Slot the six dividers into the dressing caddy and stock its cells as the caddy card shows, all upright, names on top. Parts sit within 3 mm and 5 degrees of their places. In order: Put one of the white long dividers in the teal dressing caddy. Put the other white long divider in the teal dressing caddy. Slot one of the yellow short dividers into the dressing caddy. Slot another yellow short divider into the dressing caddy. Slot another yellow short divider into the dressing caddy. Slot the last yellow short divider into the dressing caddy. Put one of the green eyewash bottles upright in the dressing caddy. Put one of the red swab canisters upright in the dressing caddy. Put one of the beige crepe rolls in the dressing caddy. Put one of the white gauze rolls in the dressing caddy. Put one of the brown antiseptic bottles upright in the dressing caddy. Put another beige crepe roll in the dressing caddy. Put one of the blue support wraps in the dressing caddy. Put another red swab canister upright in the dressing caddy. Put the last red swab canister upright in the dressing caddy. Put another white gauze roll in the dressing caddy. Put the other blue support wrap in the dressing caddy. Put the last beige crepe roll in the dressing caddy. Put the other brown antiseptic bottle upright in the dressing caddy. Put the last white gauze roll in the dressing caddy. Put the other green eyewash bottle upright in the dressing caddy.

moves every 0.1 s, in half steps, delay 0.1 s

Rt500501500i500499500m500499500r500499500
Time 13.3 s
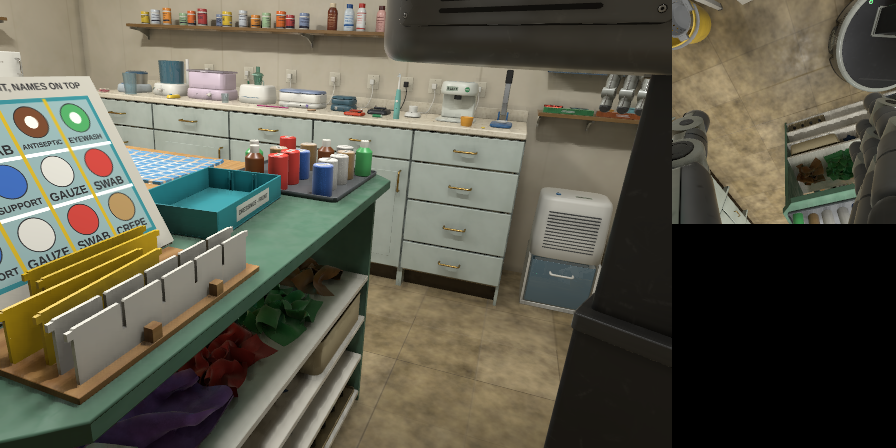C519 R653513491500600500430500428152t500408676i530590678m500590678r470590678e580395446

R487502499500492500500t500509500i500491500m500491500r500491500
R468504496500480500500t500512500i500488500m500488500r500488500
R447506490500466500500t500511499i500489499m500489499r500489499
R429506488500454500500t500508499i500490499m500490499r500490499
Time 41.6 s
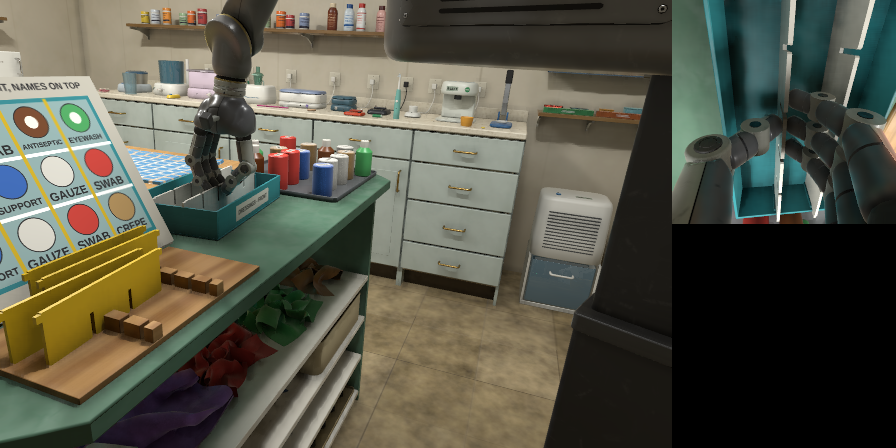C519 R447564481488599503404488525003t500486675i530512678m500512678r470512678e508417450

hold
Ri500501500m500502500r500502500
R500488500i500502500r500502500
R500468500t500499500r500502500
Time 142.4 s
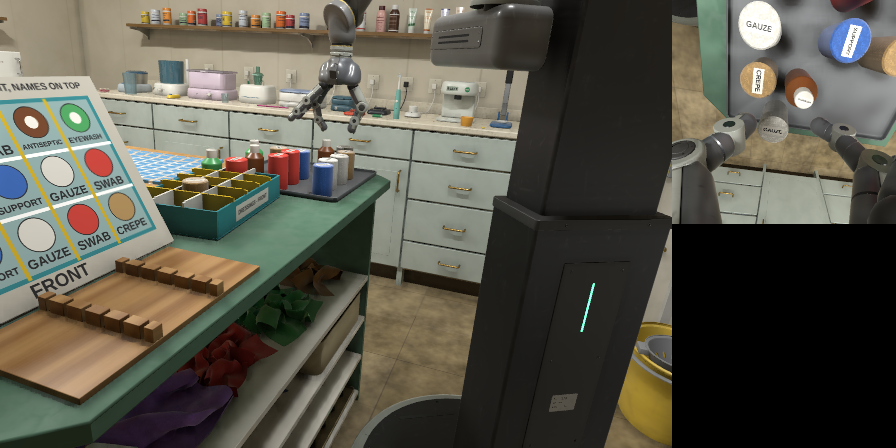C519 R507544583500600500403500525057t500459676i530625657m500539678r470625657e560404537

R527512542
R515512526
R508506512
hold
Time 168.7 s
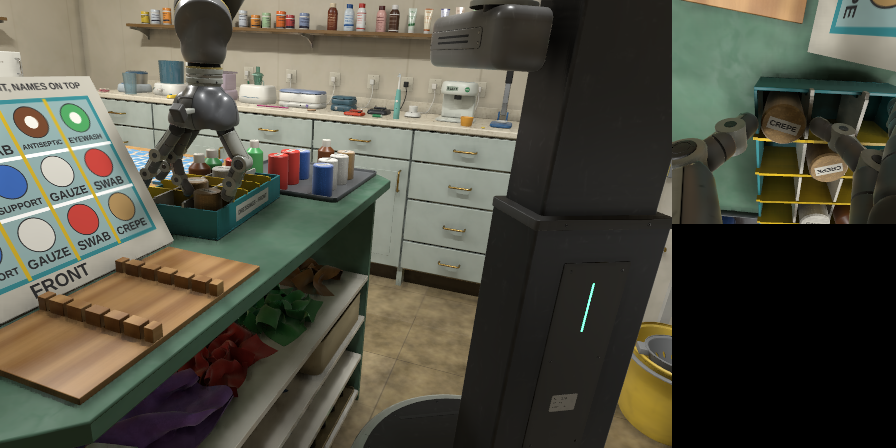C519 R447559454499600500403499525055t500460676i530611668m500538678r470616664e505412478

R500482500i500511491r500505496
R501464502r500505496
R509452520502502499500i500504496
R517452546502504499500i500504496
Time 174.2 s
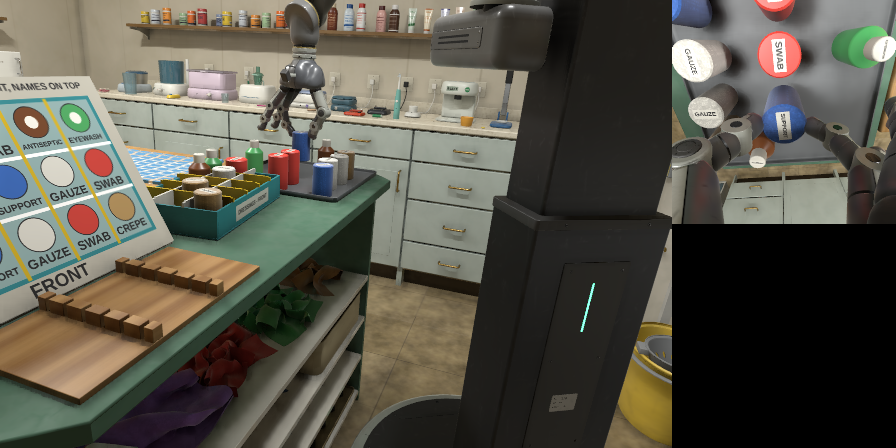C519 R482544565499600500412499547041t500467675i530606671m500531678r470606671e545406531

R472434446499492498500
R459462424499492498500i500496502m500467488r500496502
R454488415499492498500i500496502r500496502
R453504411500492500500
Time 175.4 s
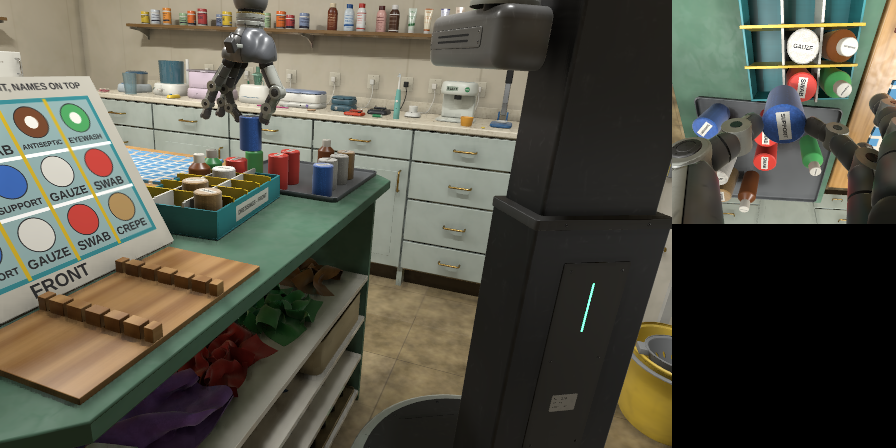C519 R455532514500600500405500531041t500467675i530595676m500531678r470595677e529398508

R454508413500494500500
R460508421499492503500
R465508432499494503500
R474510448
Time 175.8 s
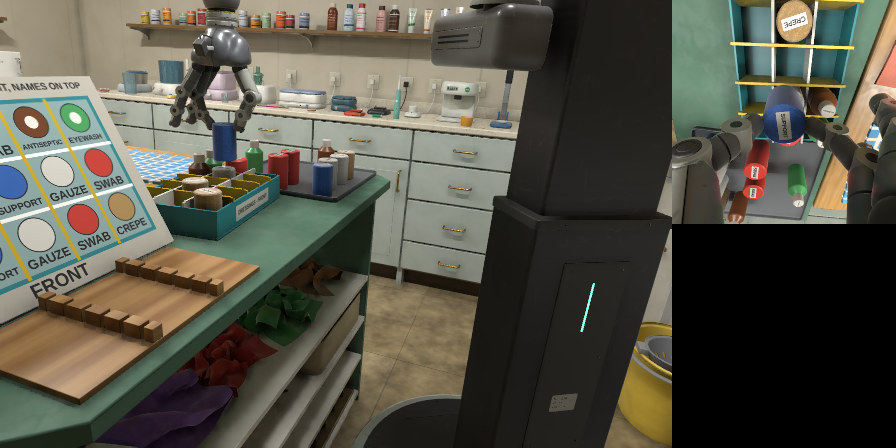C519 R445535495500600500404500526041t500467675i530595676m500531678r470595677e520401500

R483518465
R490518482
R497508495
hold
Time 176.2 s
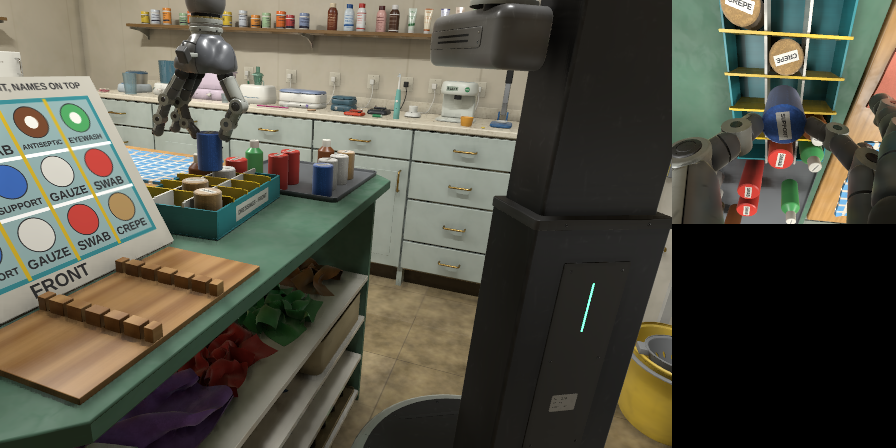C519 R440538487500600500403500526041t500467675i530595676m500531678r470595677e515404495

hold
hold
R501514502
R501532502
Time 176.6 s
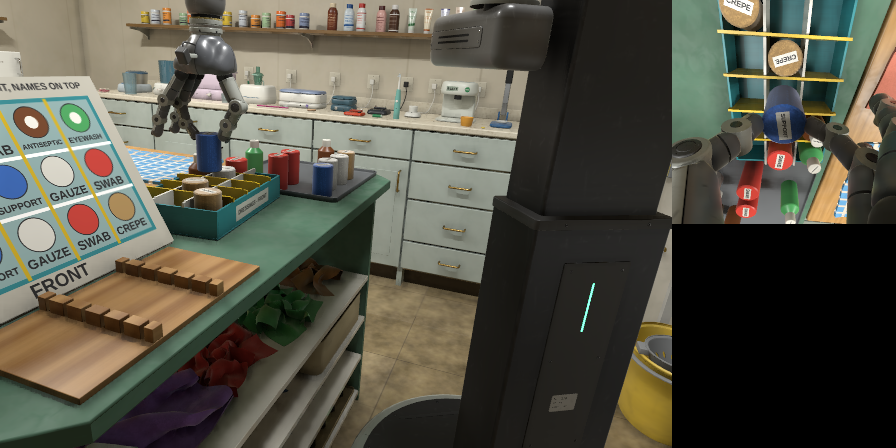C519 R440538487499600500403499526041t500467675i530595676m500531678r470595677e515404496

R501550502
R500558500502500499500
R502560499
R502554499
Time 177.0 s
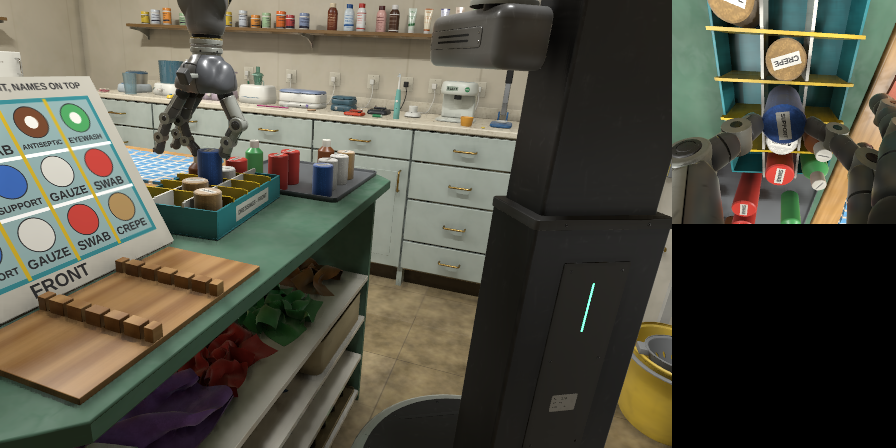C519 R440548487500600500403500525041t500467675i530595676m500531678r470595677e511411496

R501542502
R501530502
R500516500
hold
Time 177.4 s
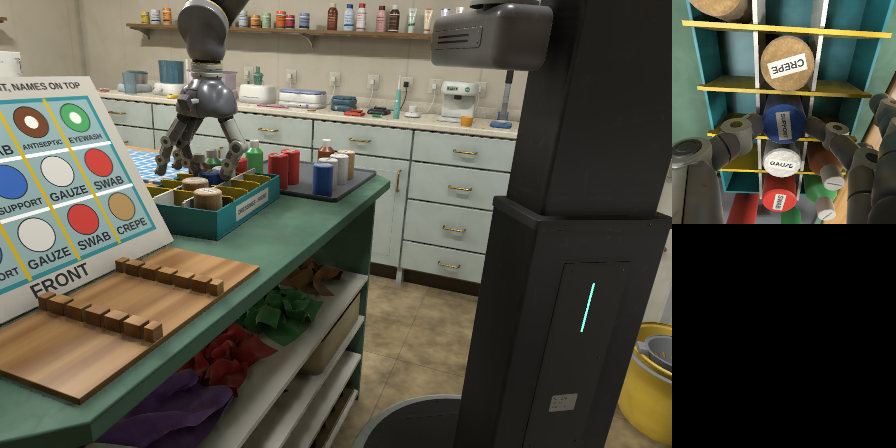C519 R440558487500600500403500526041t500467675i530595676m500531678r470595677e508417496

hold
R500500500
hold
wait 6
Rt500515496m500476493
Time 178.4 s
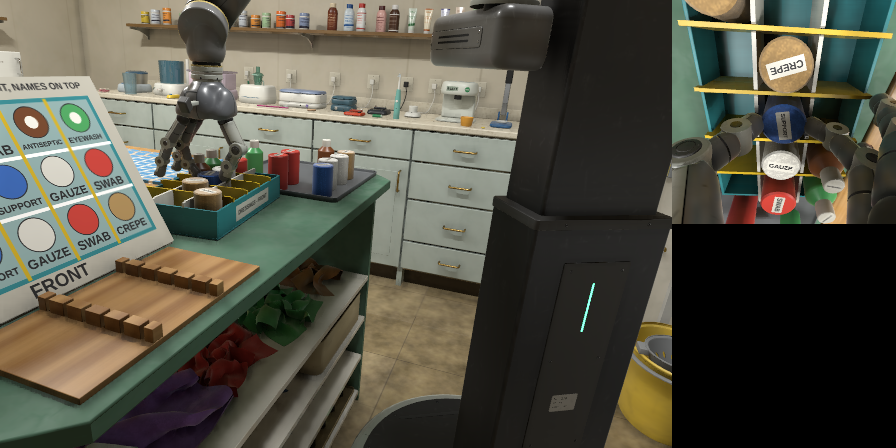C519 R440558487500600500403500525042t500466675i530595676m500531678r470595677e508418496

Rt500505499m500493499
Rt500499500m500501500
Rt500498500m500502500
Rt500497500m500503500
Rt500496500i500502499m500504500r500502499
Rt500495500i500515492m500505500r500516491
Ri500522487r500519489
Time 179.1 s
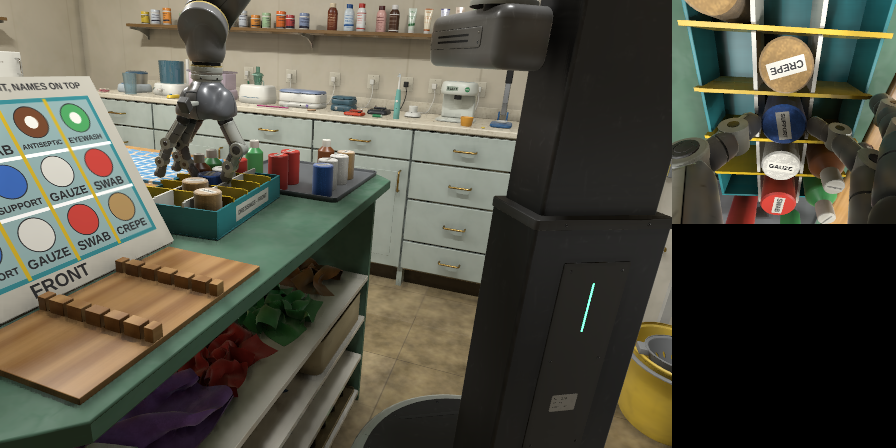C519 R440559487500600500403500525049t500463676i530595676m500535678r470595676e508418496

Rt500498500i500522486m500502500r500519488
Ri500514490r500516489
R500496500i500510492r500512491
R502480499r500508493
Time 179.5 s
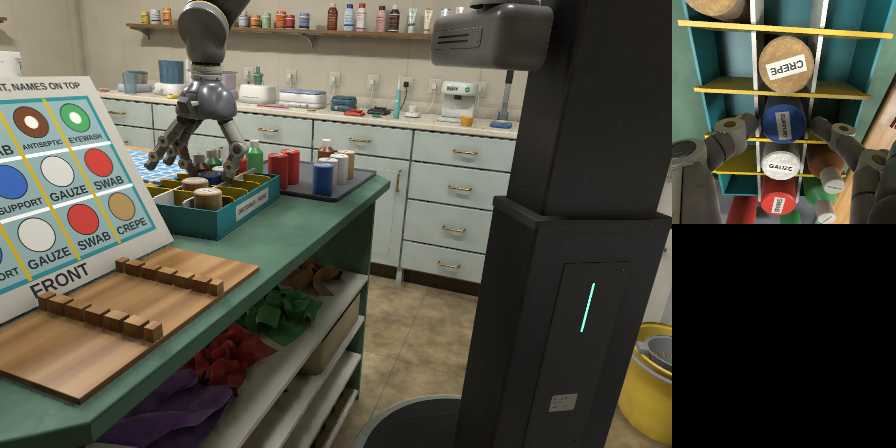C519 R440559487500600500403500525055t500460675i530618663m500538678r470616664e508418496

R505464504i500504496
R513454518r500502498
R521452534i500501499r500505496
R533458555499500498500r500505496
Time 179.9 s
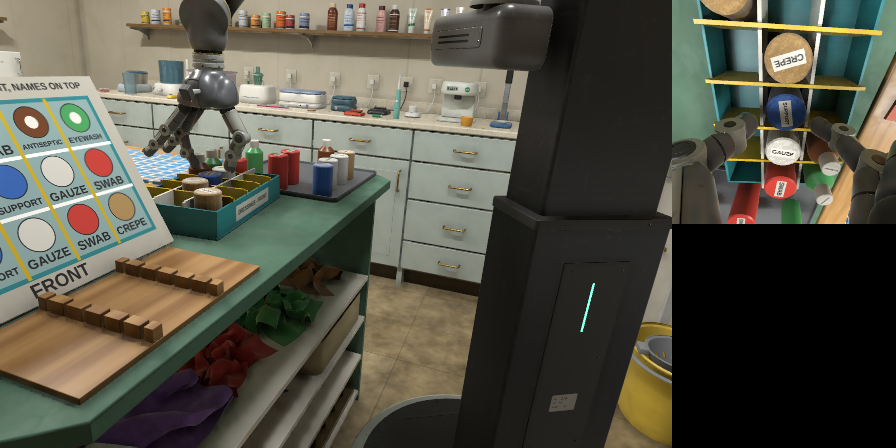C519 R441552489500600501403499525055t500460675i530622660m500538678r470620661e511412496

R543468570i500503497
R549476578i500504496
R550482580
R550488582
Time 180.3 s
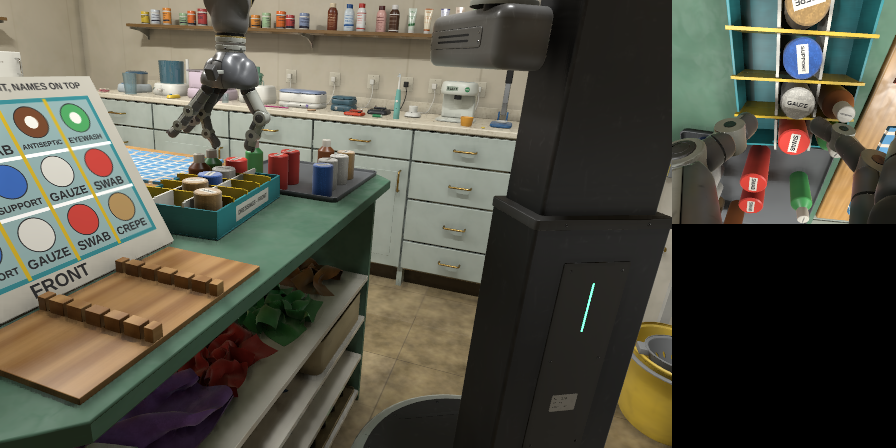C519 R450544503500600500403500525055t500460675i530621660m500538678r470624658e520404504

R550492582
R550494580
R547498575
R541504566
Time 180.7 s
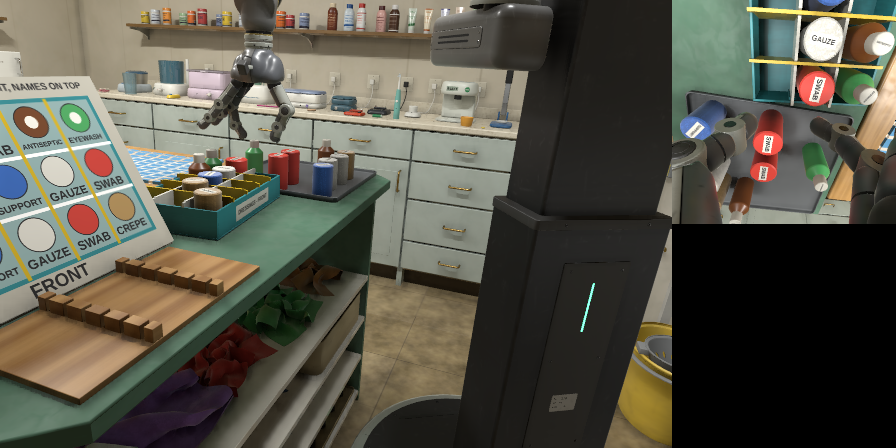C519 R461542521500600500403500525055t500460675i530621660m500538678r470623658e529401513

R533510555
R522516538
R513520523
R507514510
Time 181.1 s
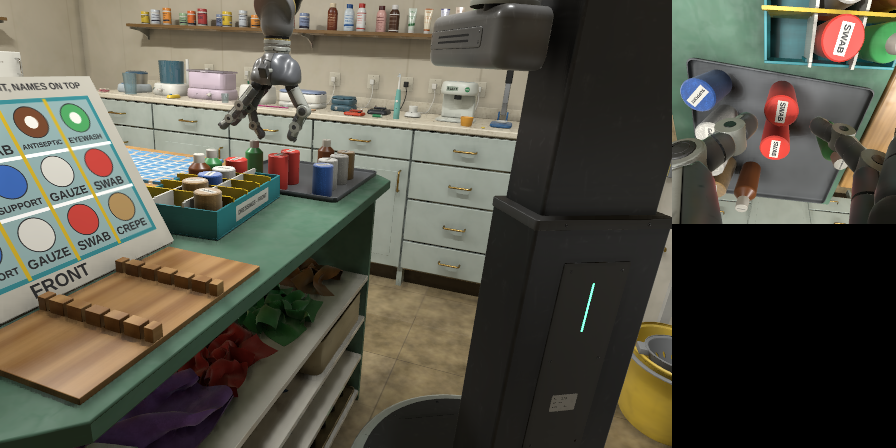C519 R469544533500600500403500525055t500460675i530621660m500538678r470623658e534402519

hold
hold
R500502500
R500514500
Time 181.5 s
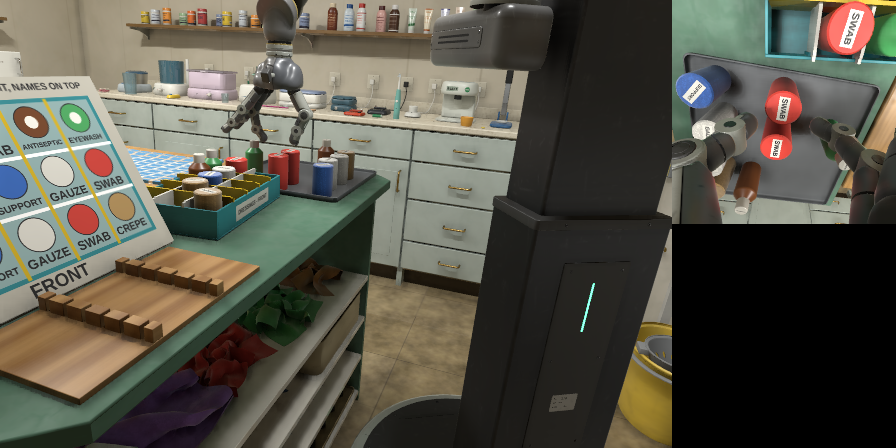C519 R470546535500600500403500525055t500460675i530621660m500538678r470623658e534403520

R502526499
R502536499
R499542498
R500536500
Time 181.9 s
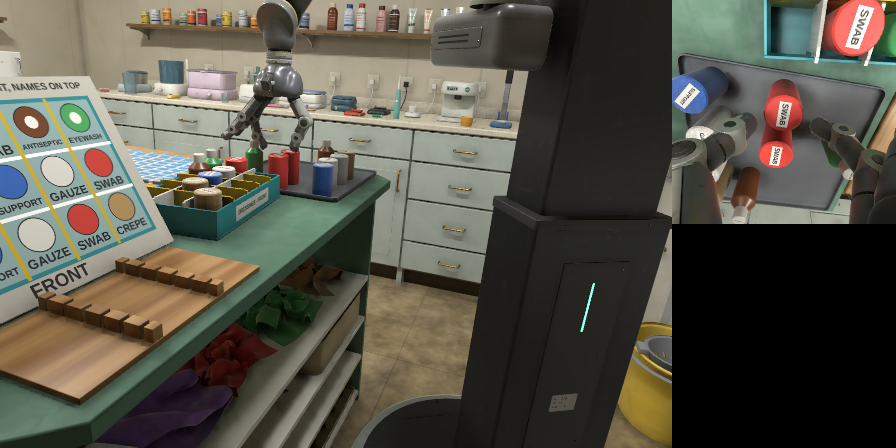C519 R470550535500600500403500525055t500460675i530621660m500538678r470623658e532406521

R500526500
R500512500
R502504499
hold
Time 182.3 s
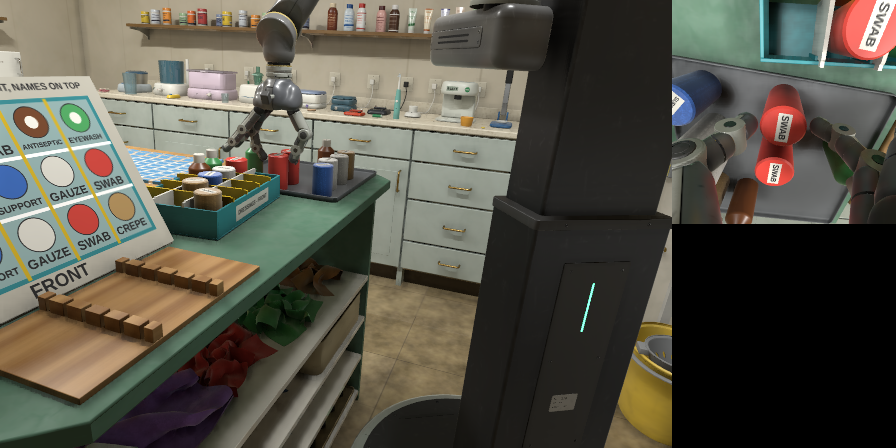C519 R470557534500600500403500525055t500460675i530621660m500538678r470623658e529410521

hold
Rt500504500i500504497m500496500
Rt500502500m500498500
Rt500507499i500501499m500488498r500499500
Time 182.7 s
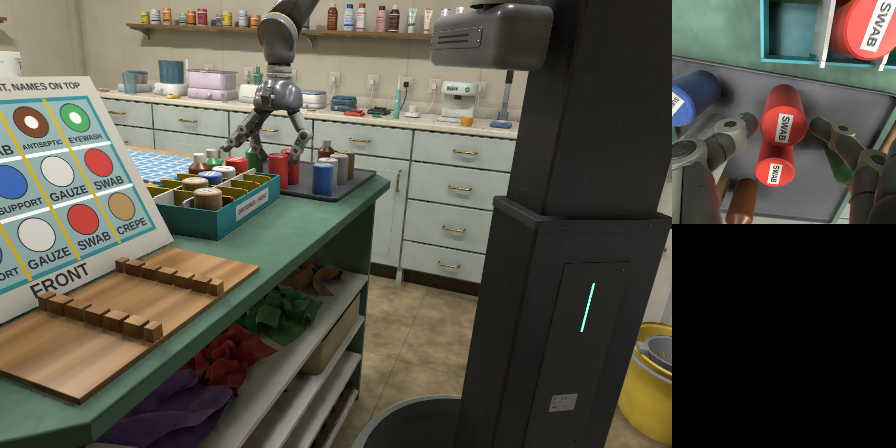C519 R470557534500600500403500525053t500461676i530623659m500537678r470623658e529410521

Rt500502500i500501499m500497500r500501499
Rt500504500i500501499m500496500r500502498
Rt500507499i500499501m500490498r500503497
Rt500518495i500495504m500473491r500499500
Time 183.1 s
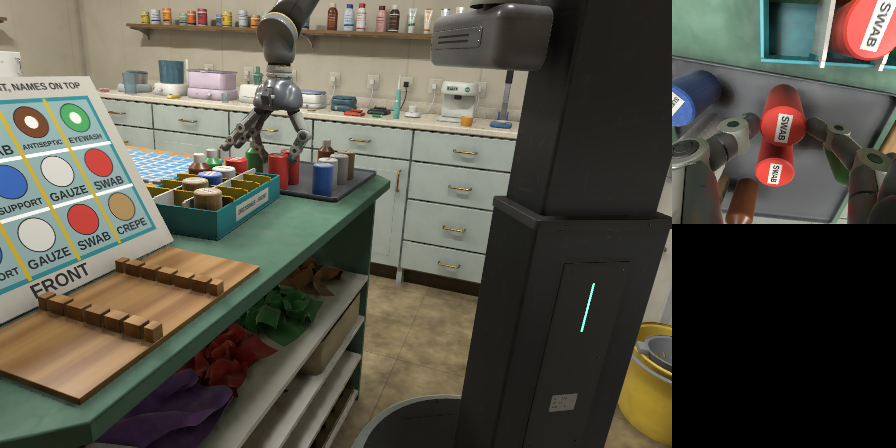C519 R470557534500600500403500525046t500464675i530624657m500533678r470621660e529410521

Rt500527491i500493506m500459482r500495504
Rt500528490i500492506m500459482r500493505
Rt500529490i500492506m500459482r500495504
R500496500t500528491i500492506m500460483r500496503
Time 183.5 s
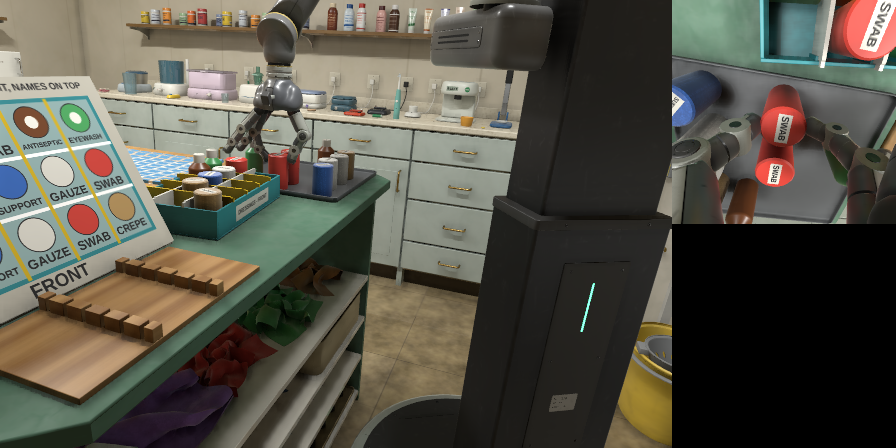C519 R470557534500600500403500525041t500466675i530617664m500530677r470611668e529410521

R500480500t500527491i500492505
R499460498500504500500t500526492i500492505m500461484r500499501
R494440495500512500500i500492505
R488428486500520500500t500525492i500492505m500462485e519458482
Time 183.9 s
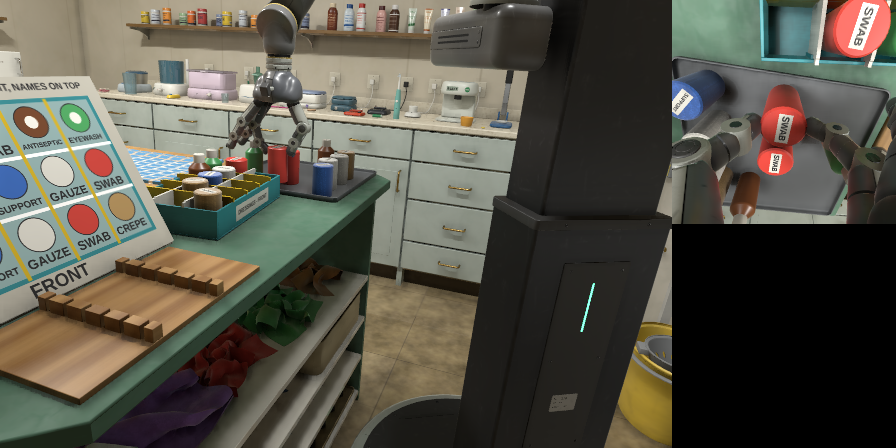C519 R469551534500600500404500528041t500466675i530607670m500531677r470609670e531407520

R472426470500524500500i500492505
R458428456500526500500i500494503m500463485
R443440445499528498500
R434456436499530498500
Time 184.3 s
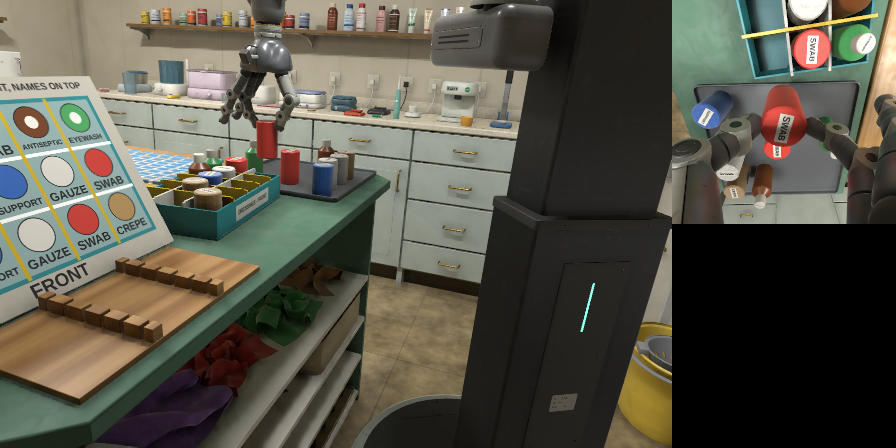C519 R462535527500600501411499546041t500466675i530599675m500531677r470608670e533398514

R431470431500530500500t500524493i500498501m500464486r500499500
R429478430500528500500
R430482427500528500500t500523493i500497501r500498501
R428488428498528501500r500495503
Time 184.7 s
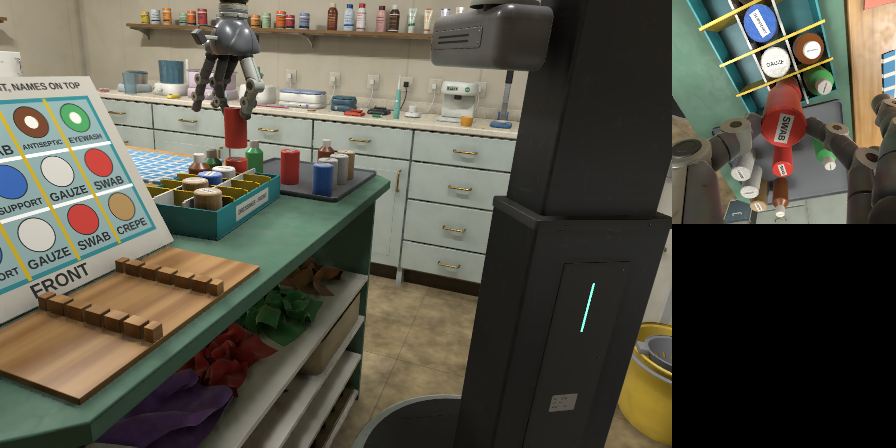C519 R446529511500600500424500565041t500466675i530597676m500531677r470607671e524398503

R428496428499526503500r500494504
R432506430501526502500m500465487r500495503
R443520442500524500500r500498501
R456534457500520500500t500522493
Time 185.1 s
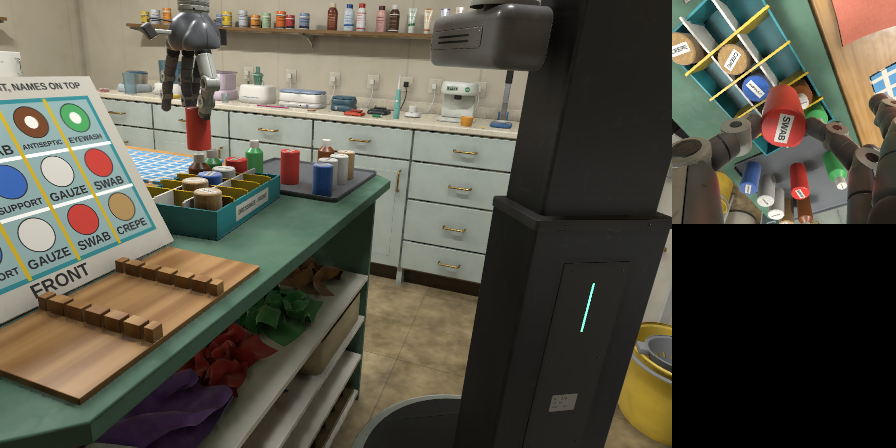C519 R431529495500600500440500580041t500466675i530595676m500531677r470602674e514404493

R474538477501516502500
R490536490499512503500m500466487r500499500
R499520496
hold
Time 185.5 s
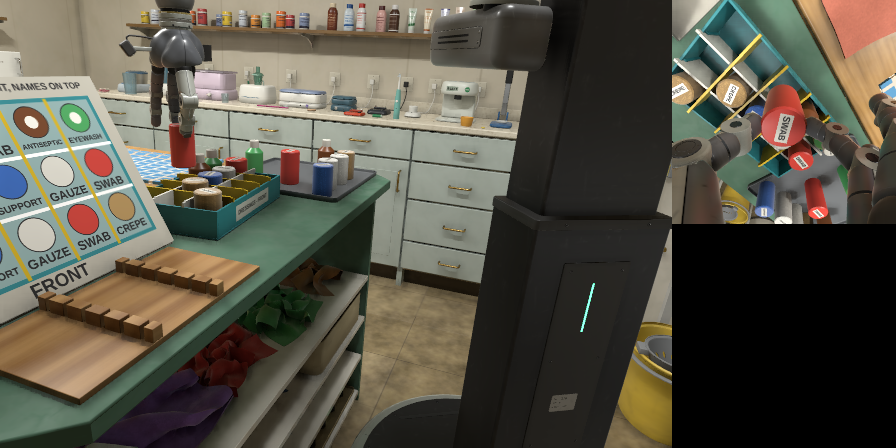C519 R426537491500600500449501586041t500466675i530595676m500531677r470600674e508412488

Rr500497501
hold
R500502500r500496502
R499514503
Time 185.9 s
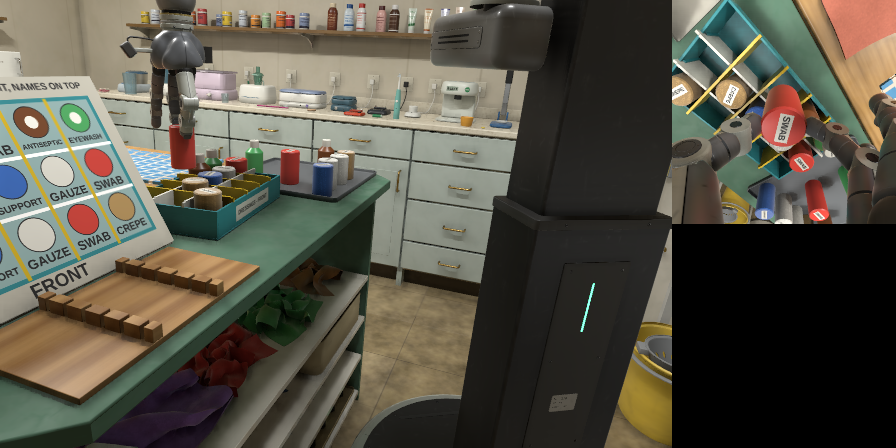C519 R426537491500600500449500586041t500466675i530595676m500531677r470597675e508412488

R499530503
R501548502502502499500
R502558499
R500558500501500502500
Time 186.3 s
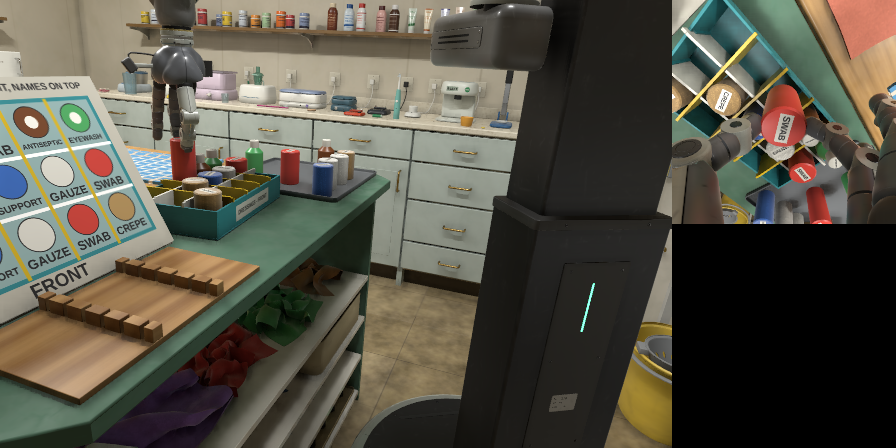C519 R426545491501600500450500586041t500466675i530595676m500531677r470596676e506416488

R499554503
R503544501
R502530499
R499512498
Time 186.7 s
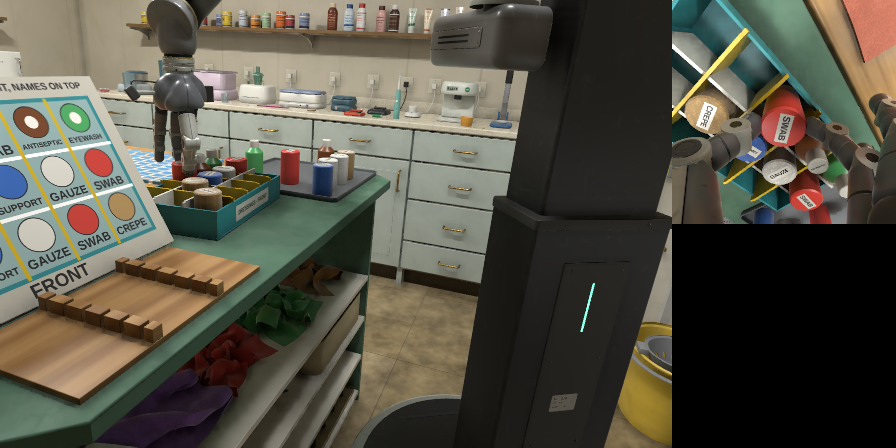C519 R426556491500600500449500586041t500466675i530595676m500531677r470596676e502424489

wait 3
Rt500511497m500482495
Rt500500499m500499500
Rt500498500m500501500
Rt500497500m500502500
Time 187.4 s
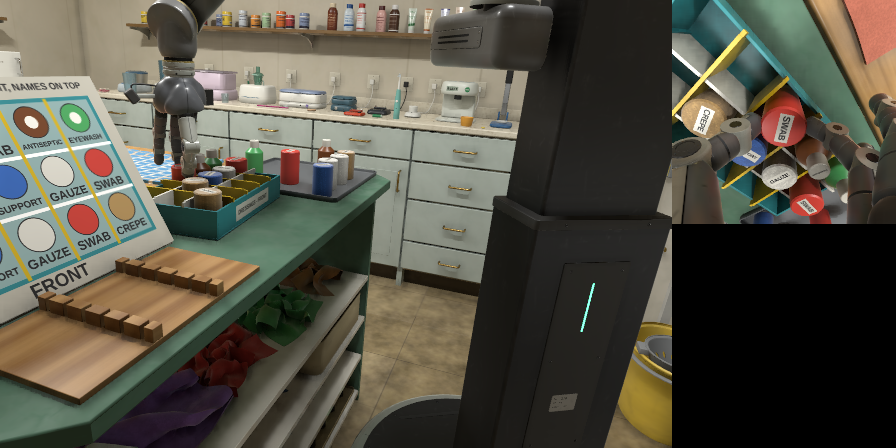C519 R426557491500600501449499586044t500465675i530595676m500532678r470596676e502425488

Rt500497500m500503500
Rt500496500i500509496m500505500r500508496
Rt500496500i500519490r500517490
Ri500523486r500517490
Ri500519487r500516489
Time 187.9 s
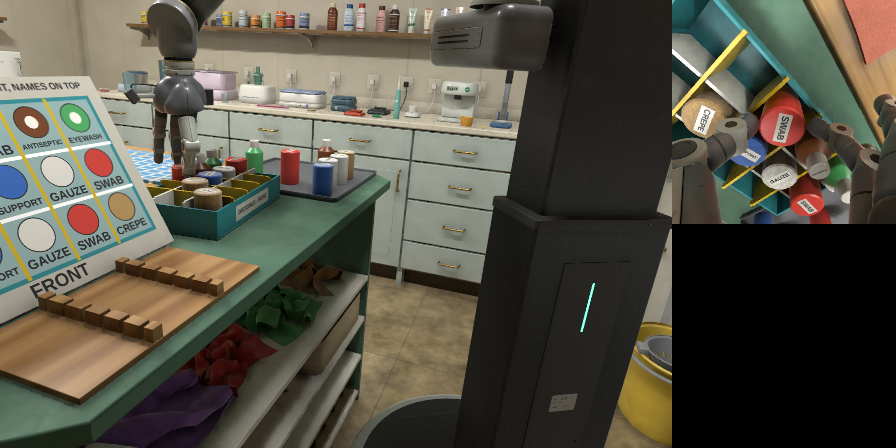C519 R426557491500600500449499586053t500461675i530603673m500537678r470602673e502425488

Rr500514489
R501490502i500508494r500511491
R501470502i500504496r500508494
R510452510500502500500i500503497
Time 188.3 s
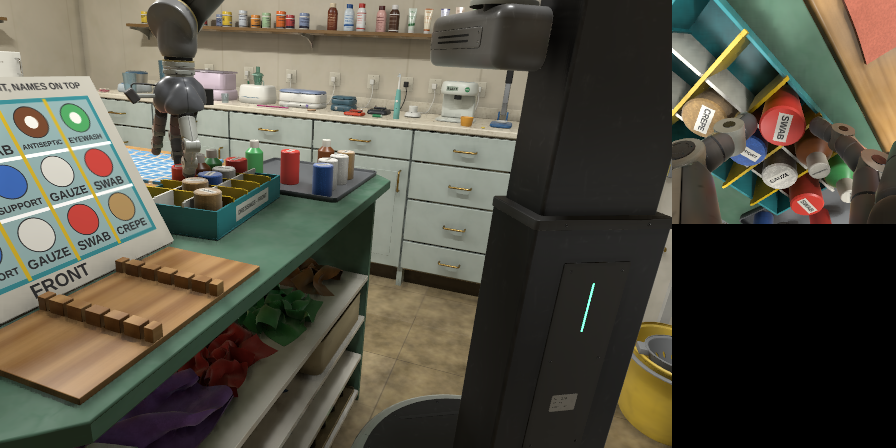C519 R426556491500600501449499586055t500459675i530622660m500538678r470620660e502424488

R524444527500506500500i500503497
R541450549499508498500e536450534
R557464568499510498500
R566478578500510500500i500505496
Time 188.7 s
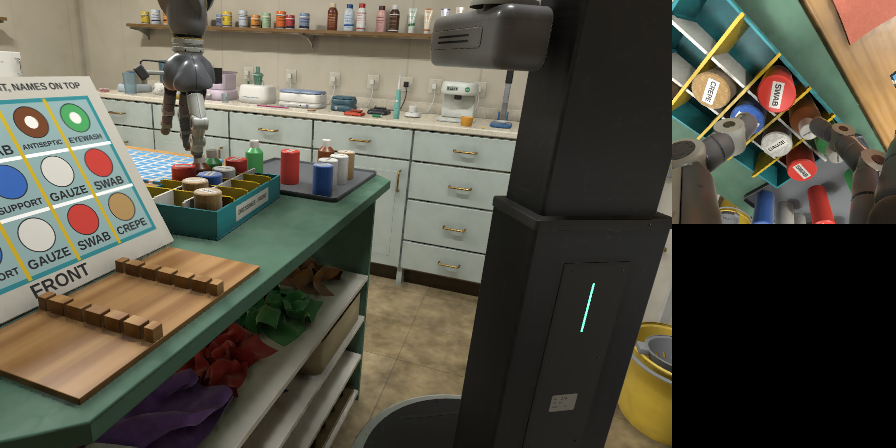C519 R431545497500600501453499588055t500459675i530622660m500538678r470625657e508414492

R570486580499510498500
R570490580499510498500i500503497
R570494583499510498500i500500499
R571496582499510498500
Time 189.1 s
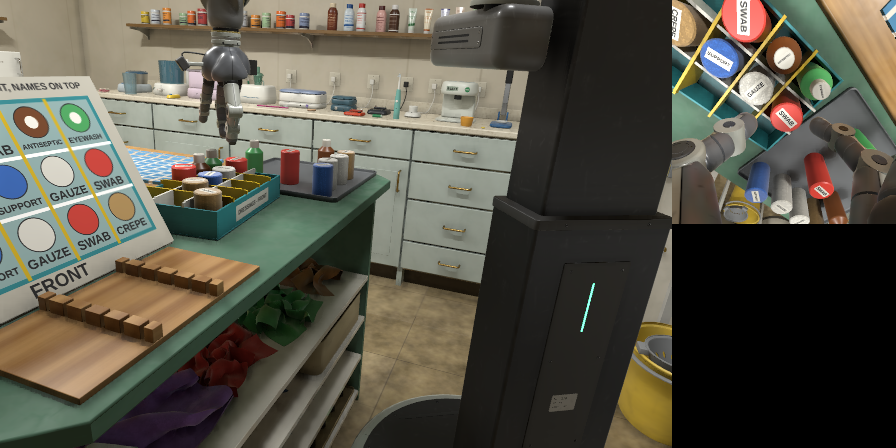C519 R446542515499600500460499591055t500459675i530625656m500538678r470624657e518405501

R570496580500508500500
R570496580500510500500i500501500
R568498582499510498500i500500501
R564504575501508497500i500500501
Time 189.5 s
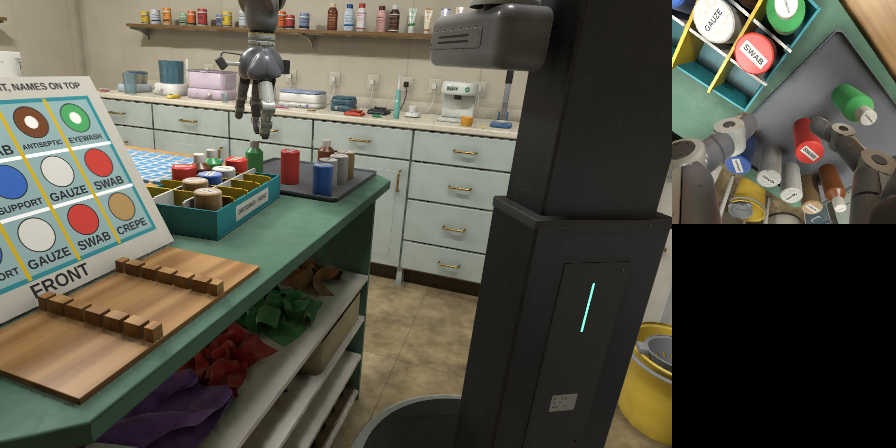C519 R462541533499600500467500594055t500459675i530625656m500538678r470624657e527401510

R555510566502508499500
R542516551500508500500
R530524533
R517522517500502500500
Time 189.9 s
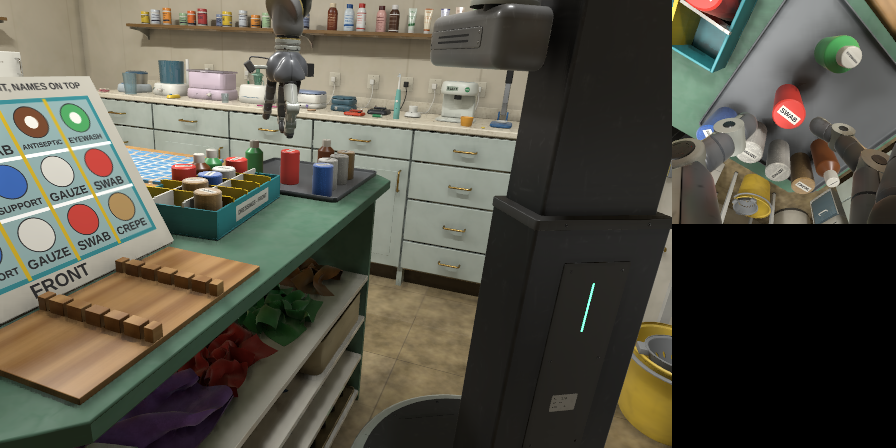C519 R474543547500600500473500596055t500459675i530624658m500538678r470624657e534401518

R505508507
hold
hold
hold
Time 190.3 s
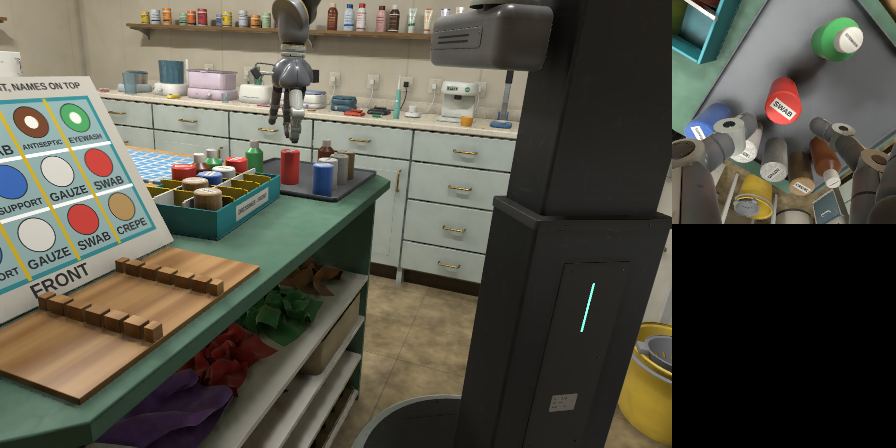C519 R476546550500600500473500596055t500459675i530624658m500538678r470624657e534402519

R500514500
R500530500
R500540500
R498542501
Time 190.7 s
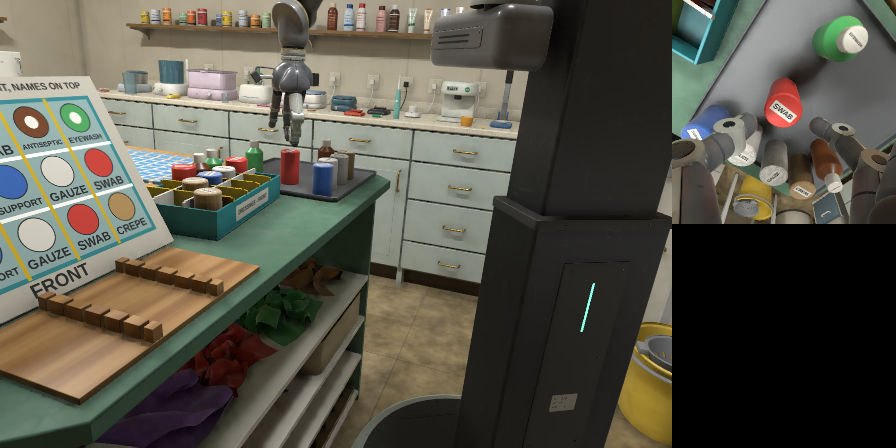C519 R476549550500600500473500596055t500459675i530624658m500538678r470624657e533404520

R500536500
R502526499e494518509
R500514500e497510507
Re498502501
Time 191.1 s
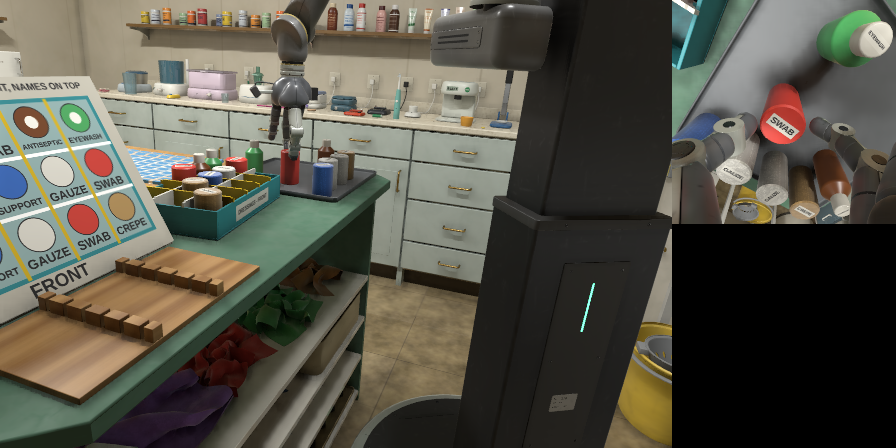C519 R476557550500600500473500596055t500459675i530624658m500538678r470624657e530410522

hold
hold
Rt500507500m500496500
Rt500510500
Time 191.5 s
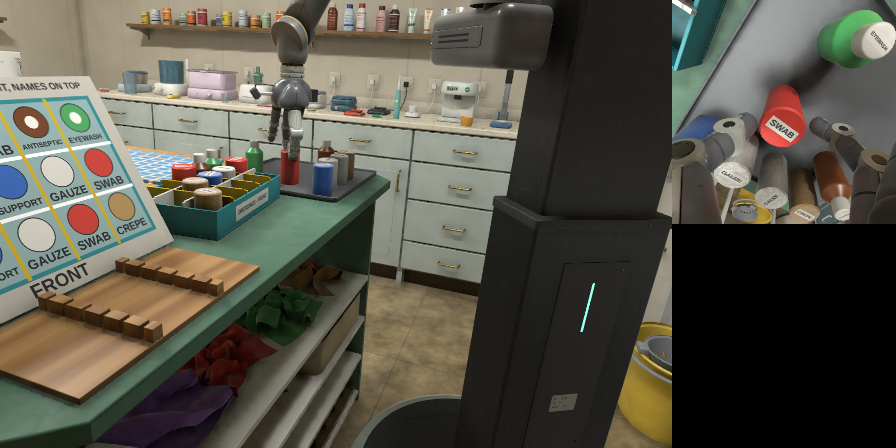C519 R476557550500600500473500596055t500459675i530624658m500538678r470624657e530410522

Rm500496500
Rt500504500m500496500
Rt500503500m500492499
Rt500513496i500498502m500475492r500497503
